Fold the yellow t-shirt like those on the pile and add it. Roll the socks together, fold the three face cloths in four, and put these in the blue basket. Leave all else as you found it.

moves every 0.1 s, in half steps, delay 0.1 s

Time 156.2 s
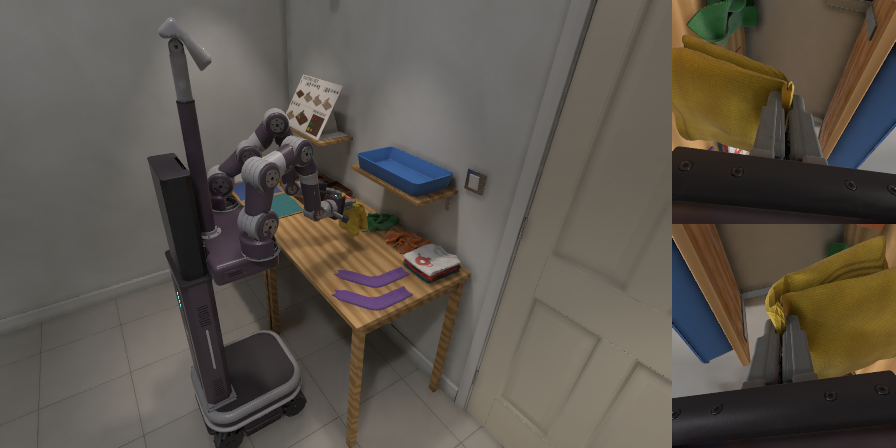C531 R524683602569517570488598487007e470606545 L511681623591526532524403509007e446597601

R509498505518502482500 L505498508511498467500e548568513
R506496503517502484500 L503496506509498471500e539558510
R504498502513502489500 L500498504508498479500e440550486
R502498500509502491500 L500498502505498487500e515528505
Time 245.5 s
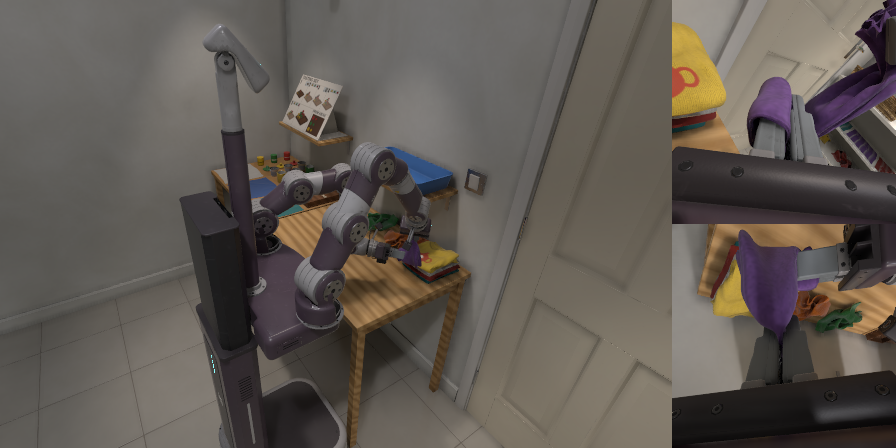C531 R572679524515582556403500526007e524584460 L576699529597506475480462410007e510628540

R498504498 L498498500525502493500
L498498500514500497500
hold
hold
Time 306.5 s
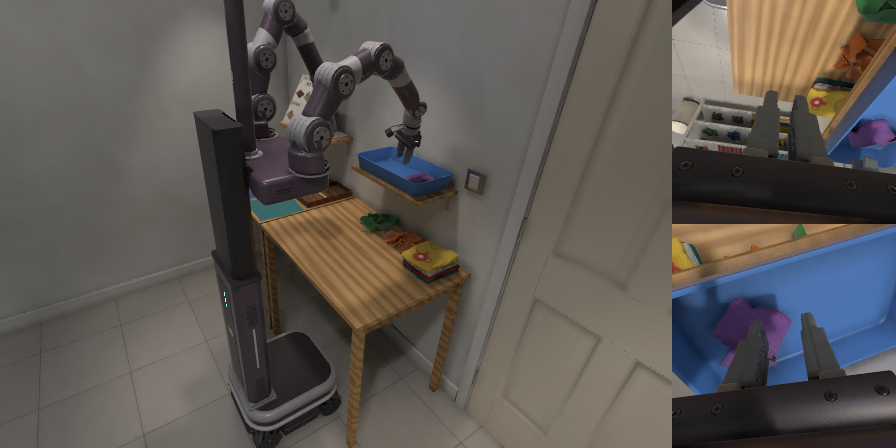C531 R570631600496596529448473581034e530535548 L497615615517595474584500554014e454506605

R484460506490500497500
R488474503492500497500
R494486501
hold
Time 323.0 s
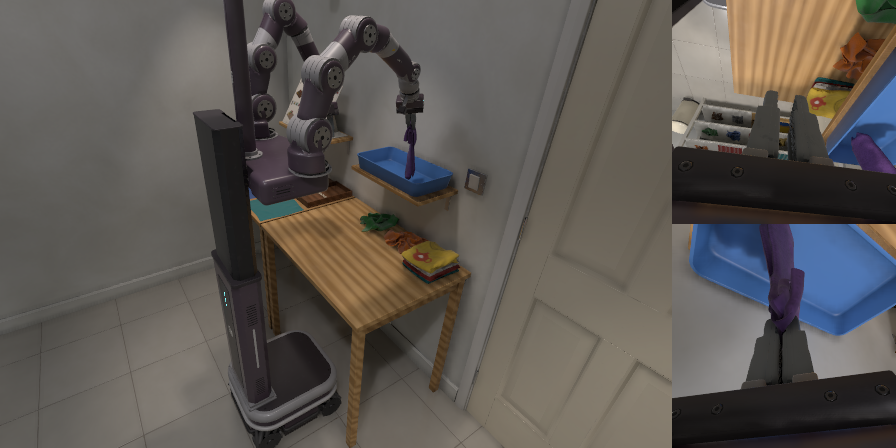C531 R576602601522592534405512528007e516518539 L497615615517595474584500554014e454506605

R498498498
R496496498500502502500
R494488499505512506500
R490480497511522507500
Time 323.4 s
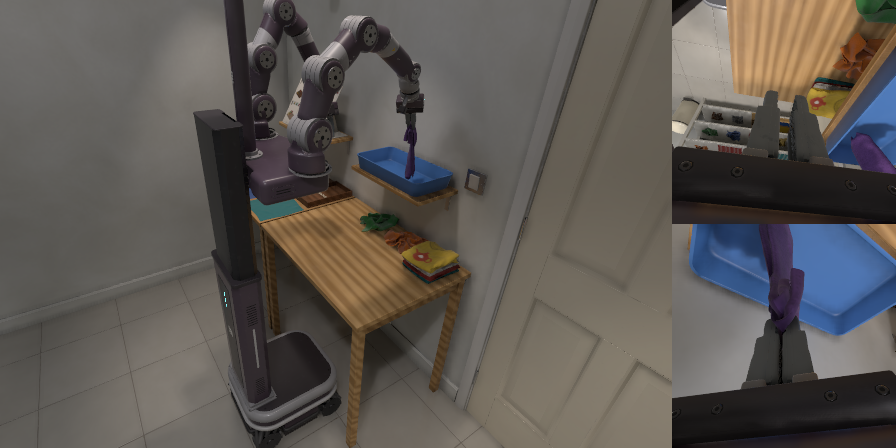C531 R575601601521592534405511530007e516518539 L497615615517595474584500554014e454506605

R487478495513524509500
R488478497513524511500
R488476497511526513500
R488476497511526513500
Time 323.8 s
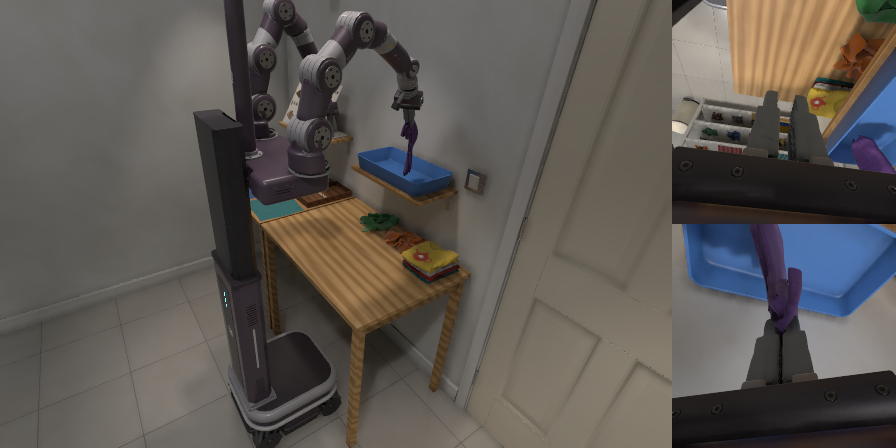C531 R573597600521590538412501547007e514516537 L497615615517595474584500554014e454506605

R490478497513524511500
R488480497513524511500
R487478495511524513500
R487478495511524513500
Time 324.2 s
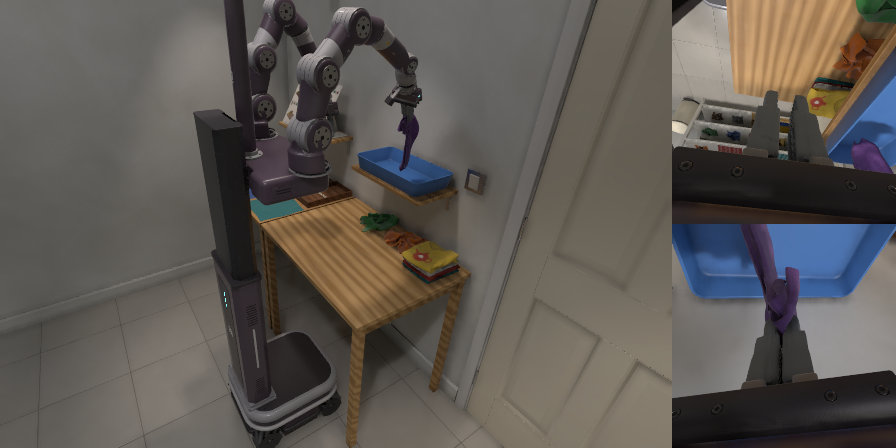C531 R571592600521588543423488563007e511513534 L497615615517595474584500554014e454506605

R487478495513526513500
R490480497513526511500
R490482497513524511500
R490482497513524513500
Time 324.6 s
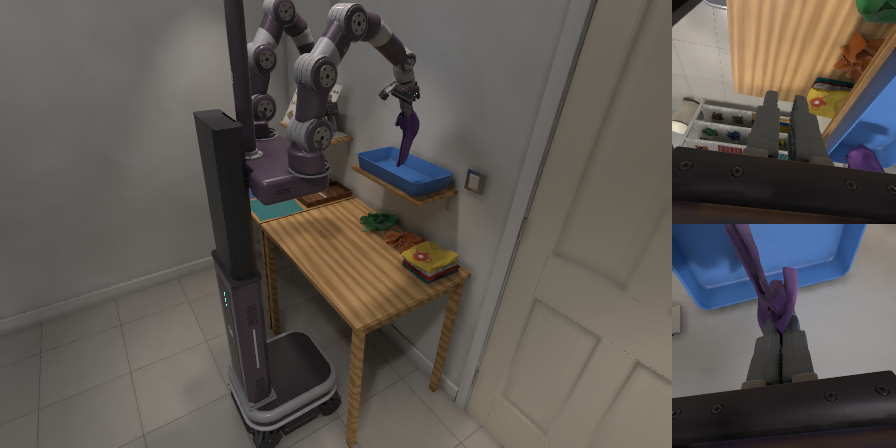C531 R569588600522586547438476575007e508511531 L497615615517595474584500554014e454506605

R491482495511524513500
R491484495511524511500
R491484495513522513500
R491486495514522517500
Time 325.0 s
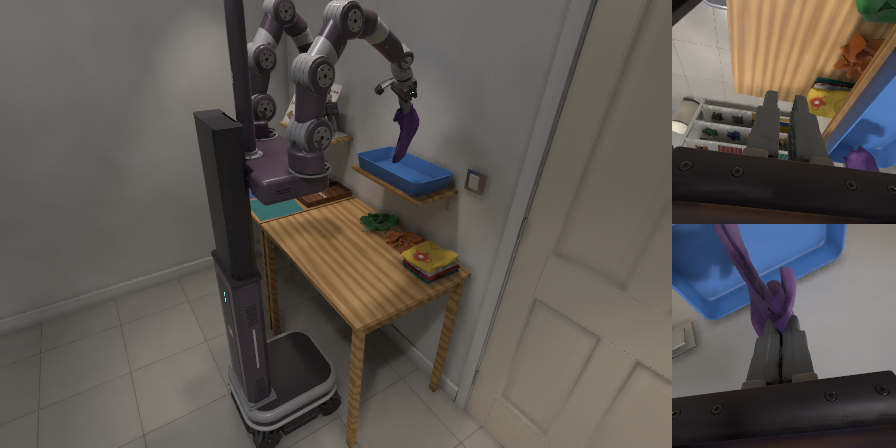C531 R567585599524583550455463582007e505509529 L497615615517595474584500554014e454506605

R492486497512520519500
R492486497512520519500
R491486495512520519500
R491488495512520519500
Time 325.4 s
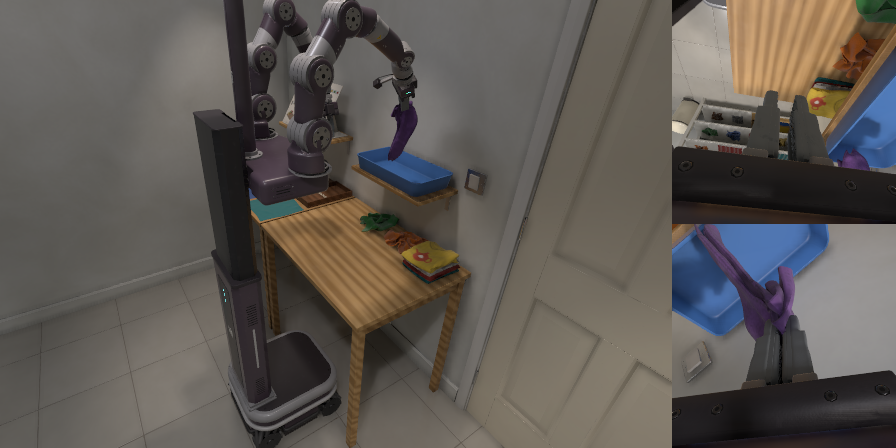C531 R566582599521581554475451583007e504509527 L497615615517595474584500554014e454506605

R492488497514520519500
R492488497514520519500
R493490495512520519500
R494490497512520517500
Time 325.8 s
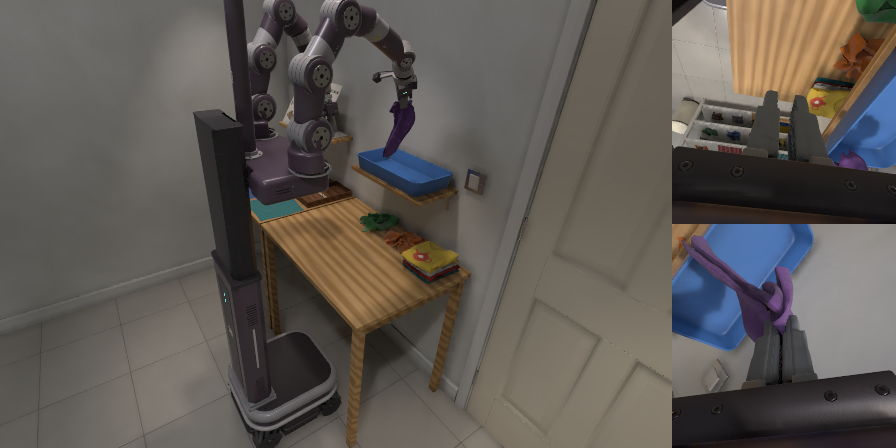C531 R565580598518578559495441580007e503508525 L497615615517595474584500554014e454506605

R494488497514520517500
R494490497514518519500
R494494497510514515500
R496494498505510510500
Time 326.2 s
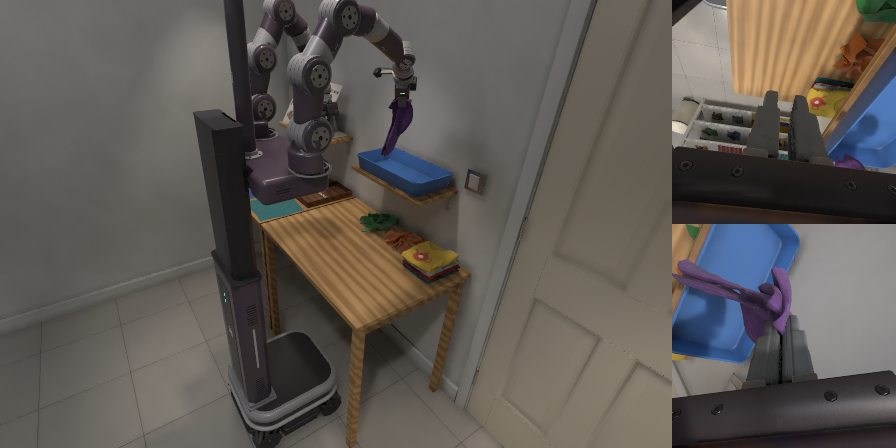C531 R564578598517575564515434574007e503507523 L497615615517595474584500554014e454506605

hold
hold
hold
hold
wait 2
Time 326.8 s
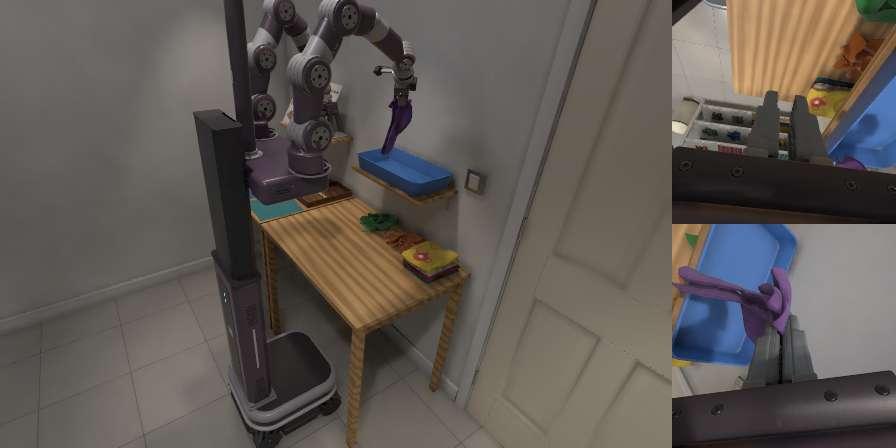C531 R564578598516575564518433572007e502507523 L497615615517595474584500554014e454506605

hold
L498502502504502500500
L499512510512510499500
L500522520522520496500
L505530532533532493500
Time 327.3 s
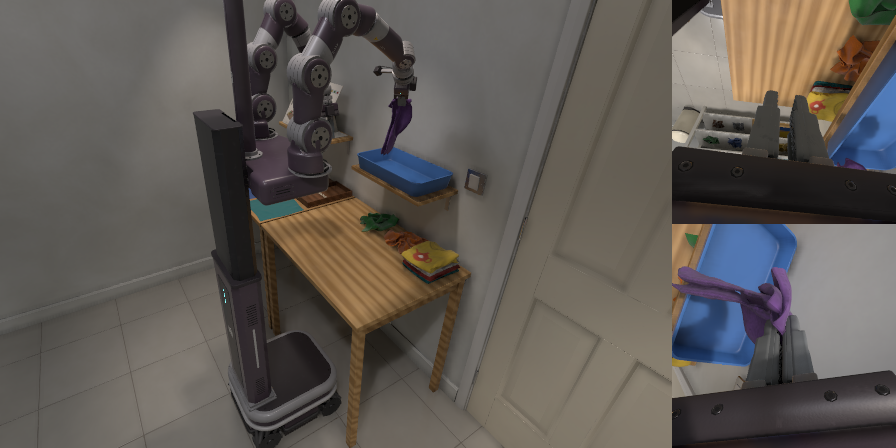C531 R564578598516575564518433572007e502507523 L498617617516596479587496549014e454506605

L514536541545544489500
L526534544553554485500
L542526542558566480500
L559514530562574476500
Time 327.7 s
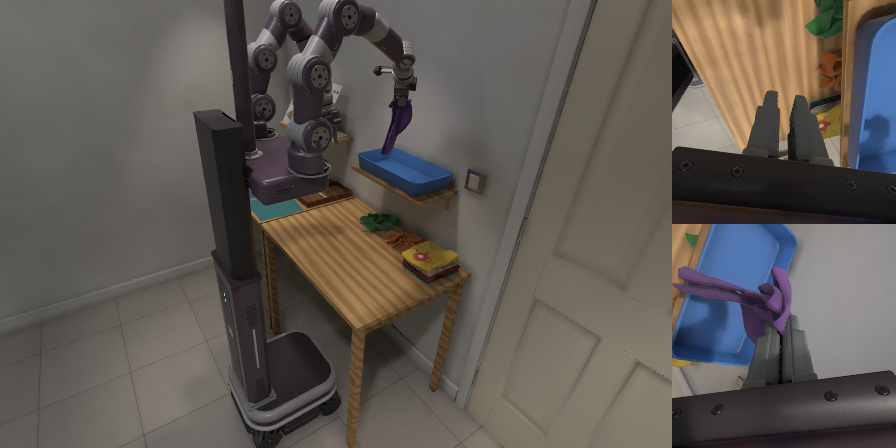C531 R564578598516575564518434572007e502507523 L503625626522597505597477511014e459509605

L573502511561580472500
L583490484559582468500
L588476455555582462500e535518484
L582466432548580459500e535518484
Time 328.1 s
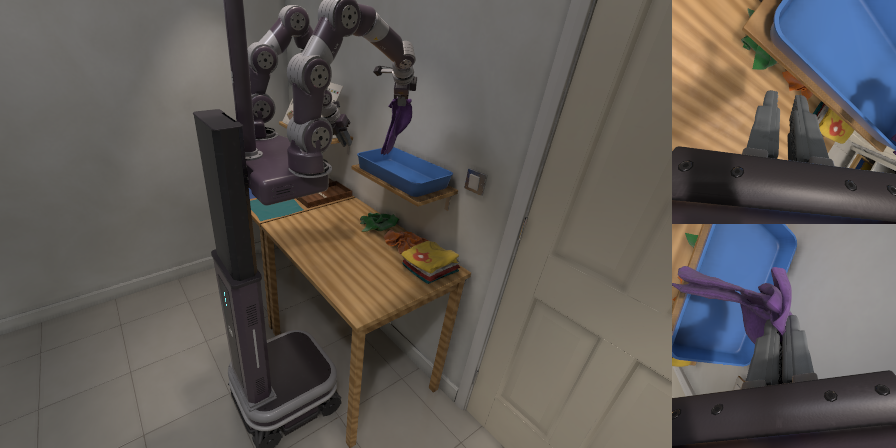C531 R564578598516575564518434572007e502507523 L520625626551582525577469444014e466513603

L570462415540576458500e531520485
L553460406532566459500e527522487
L535460410524554463500e525520487
R498498498502500500500 L520466422517544468500
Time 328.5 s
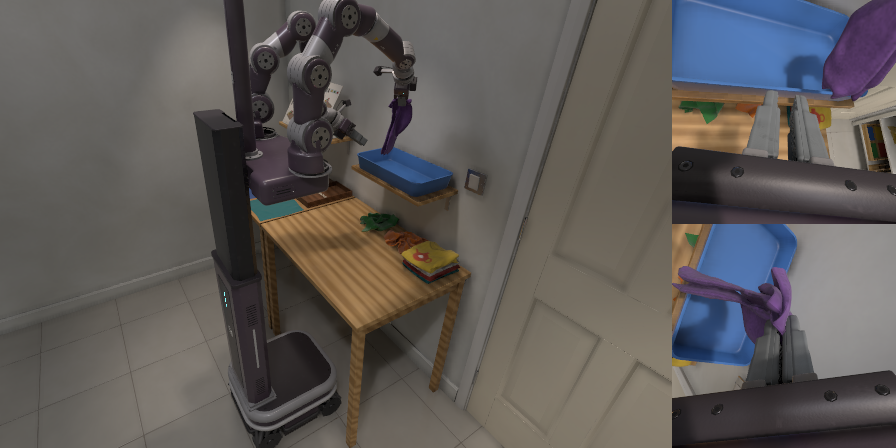C531 R564578598516575564518434572007e502507523 L534617608581557510528475407014e472517599

L510474441510532475500
L504482463505520485500
L500490484
hold
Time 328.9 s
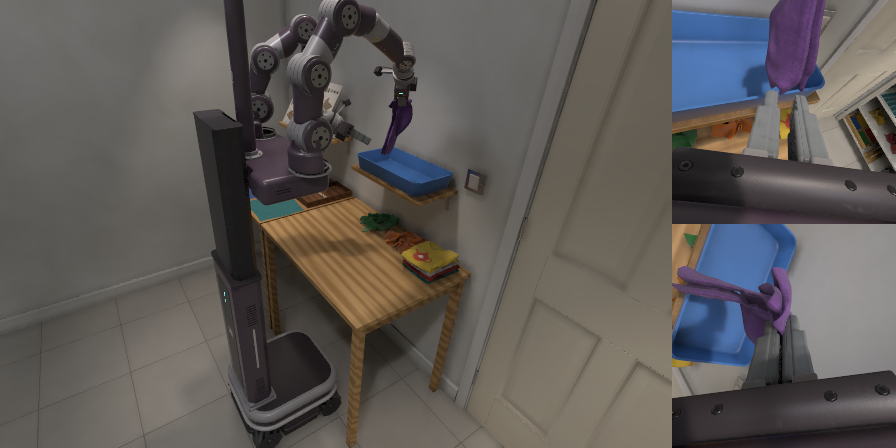C531 R564578598516574565518433572007e502507523 L536613597589545497506480402014e475519598

L496498498500502498500
hold
L498498498500500498505
L502500498500496498500
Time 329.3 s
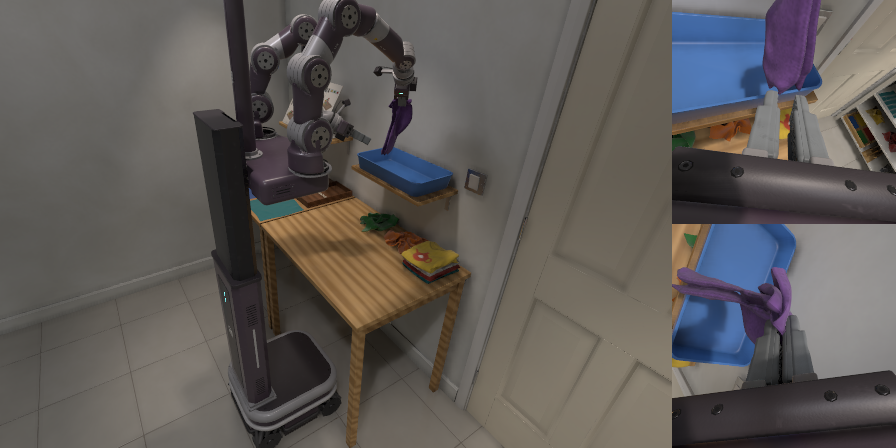C531 R564578598516574565518433572007e502507523 L536613597590544496505480402014e475519598

L504502498500492500518
L509502493498488498500
L515504490498484498514
L517504490498482498500
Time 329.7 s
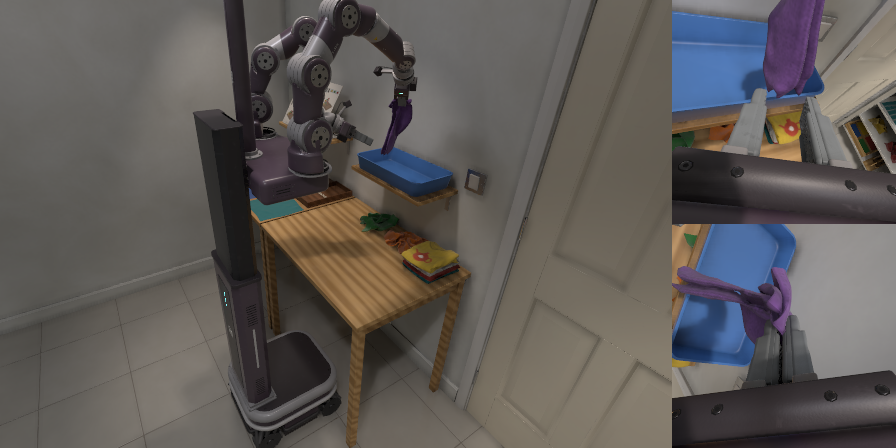C531 R564578598516574565518433572007e502507523 L538613596590543501512478403047e477520595

L517504490498480496514
L517504492498480496500
L515506492498482498515
L515504490498482496500
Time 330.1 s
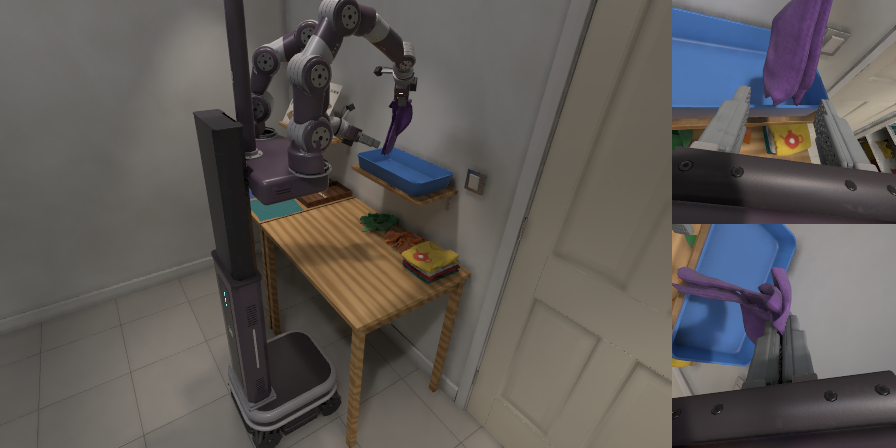C531 R564578598516574565518433572007e502507523 L543615595590541513525476406076e480523588

L515504490498482496505
L511502493498486498500
L508502495498490498500
hold
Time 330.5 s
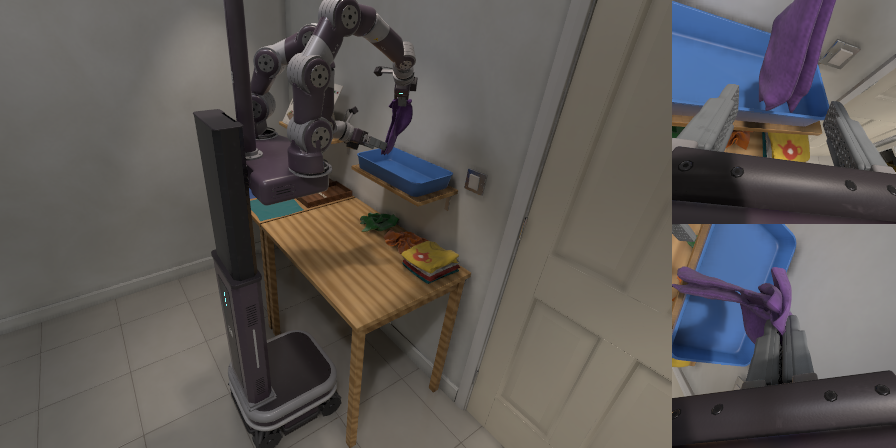C531 R564578598516574565518433572007e502507523 L546616593589540523536473410082e483525581

L498498500500498500500
L496498500
hold
hold
hold
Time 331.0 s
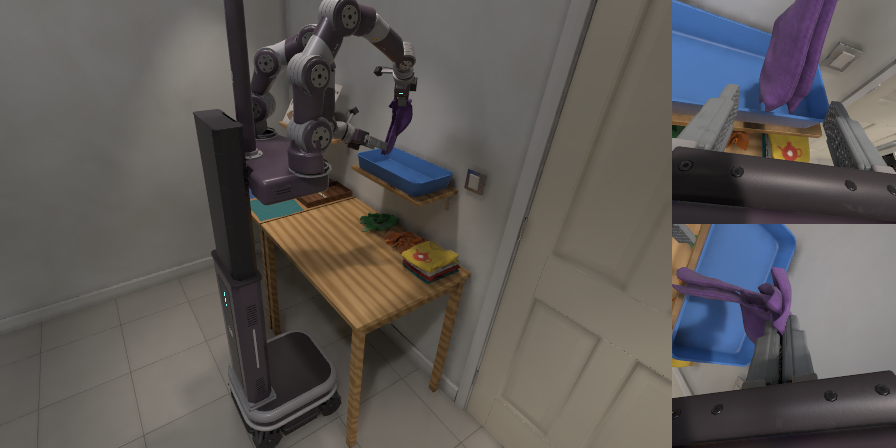C531 R564578598516574565518433572007e502507523 L547616593588540524537473411082e483525580

L502500502
L510502503500500500497
L519504508
L527506509500500500497
L531506511
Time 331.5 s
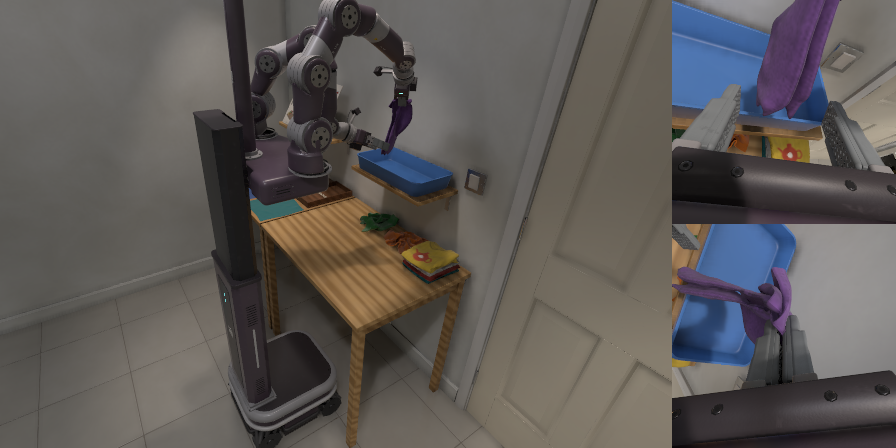C531 R564578598516574565518433572007e502507523 L550617594588540525537473411079e484526581

L529506511
L521504508
L510502503
L502500502
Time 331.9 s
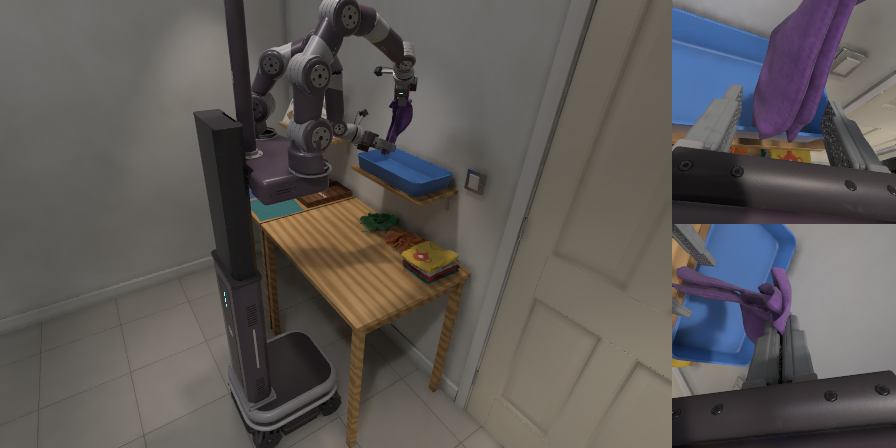C531 R564578598516574565518433572007e502507523 L556619596588540525537473411076e487529583

hold
hold
L498498500500500500482
hold
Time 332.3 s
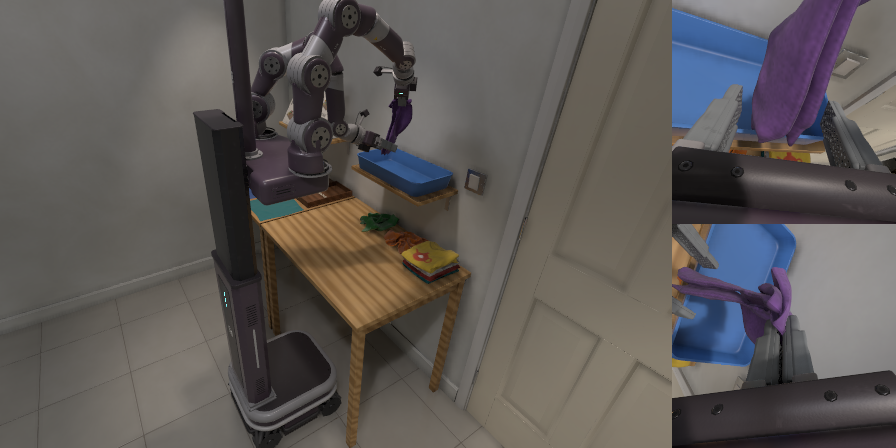C531 R564578598516574565518433572007e502507523 L557619596588540525537473411076e488529583

hold
hold
L496498498500500500484
hold
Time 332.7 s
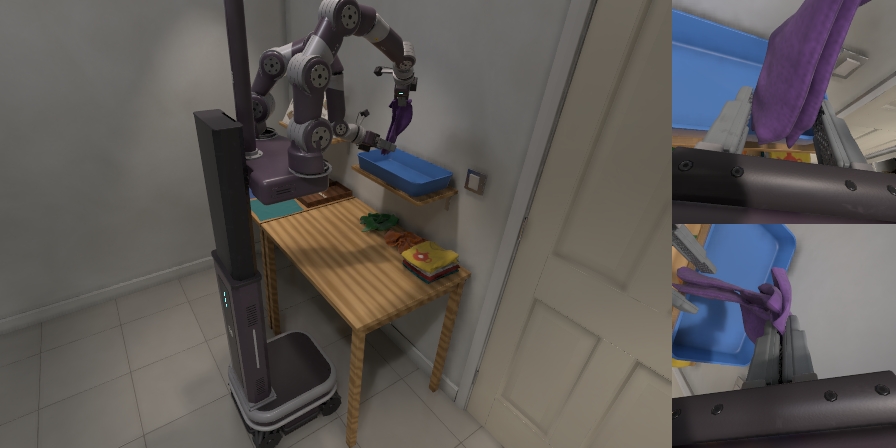C531 R564578598516574565518433572007e502507523 L557619596588540525537473411058e488529583

hold
L498498500500500500486
hold
hold
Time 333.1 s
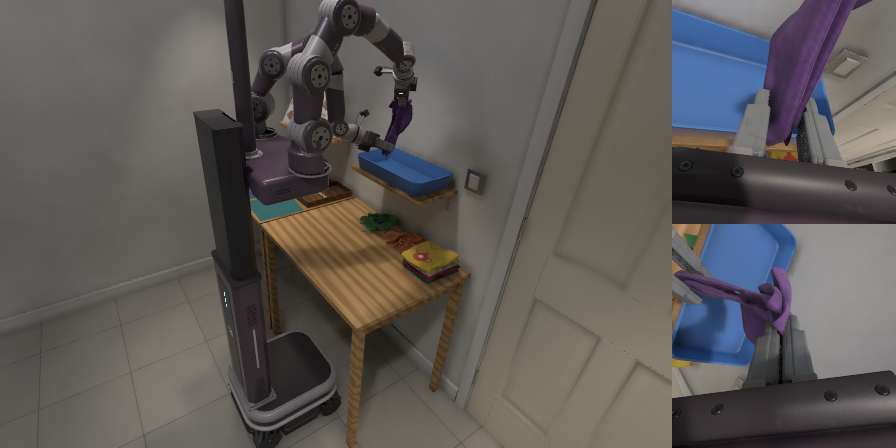C531 R564578598516574565518433572007e502507523 L557619596588541525537473411028e488529583

L496498500500500498486
hold
L496500500500500500500
hold
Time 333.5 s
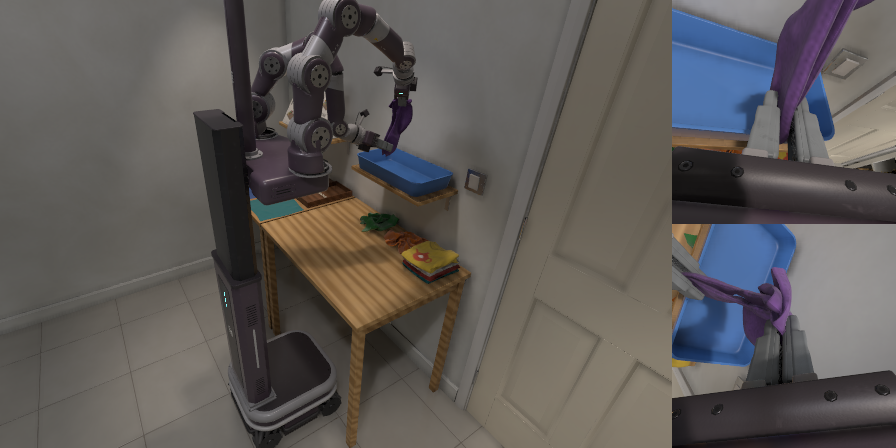C531 R564578598516574565518433572007e502507523 L557619596588540524537473411014e488529583

L498498500500500500493
L498498500500500500493
hold
hold
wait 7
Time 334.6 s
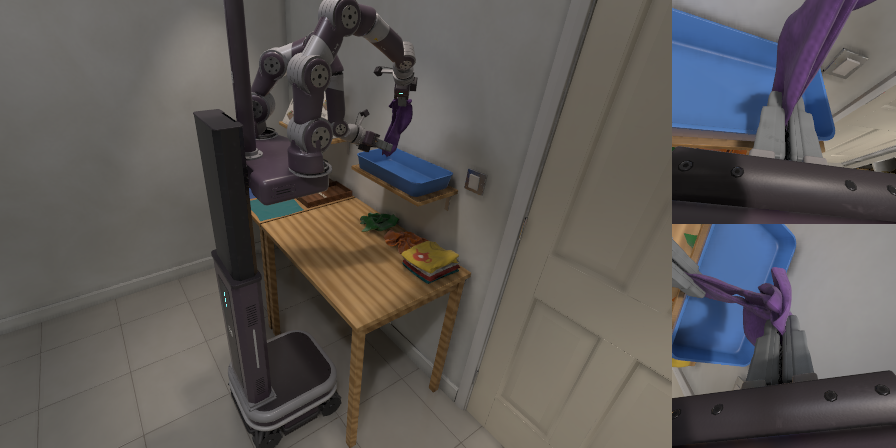C531 R564578598516574565518433572007e502507523 L557619596588540524537473411007e488529584

hold
hold
hold
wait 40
R496498500 L498498498494498499500
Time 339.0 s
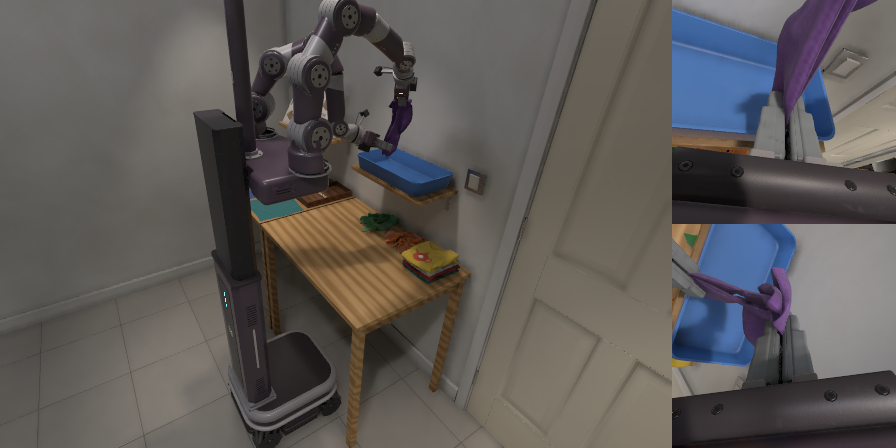C531 R564578598516574565518433572007e502507523 L557619596588540524537473411007e488529584

L498498498487494495500
R496498502 L498498500481492494500
R496498502 L498498500477492492500
R496498502 L498498500475490488500
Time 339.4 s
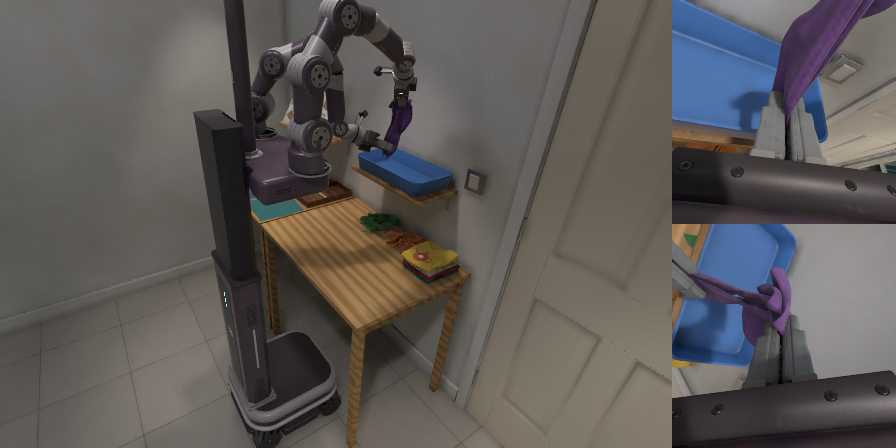C531 R564578598516574565518433572007e502507523 L557619596588540524540462416007e488529584

R494500503 L498496500473490487500
R494500503 L500496500471492489500
R494498503498500500500 L500496500471494487500
R494498503 L500498500473494487500
